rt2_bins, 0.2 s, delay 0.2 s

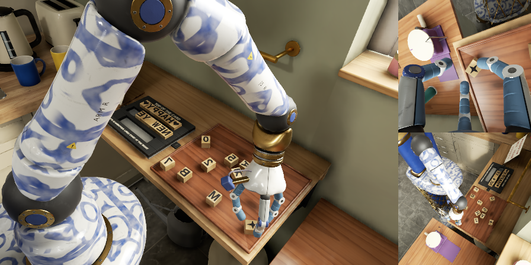R 369 -229 63, -26 -20 -95, 73 60 -33, 48, tips 0 -32 147, 28 16 147, -28 16 147. Base. Camera 20 -359 605, 57 51 -65, 69 -72 4

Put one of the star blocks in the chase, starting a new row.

0 128 128 128 128 128 128 168 128 128 128 128 128 128 128 128 128 128 128 128
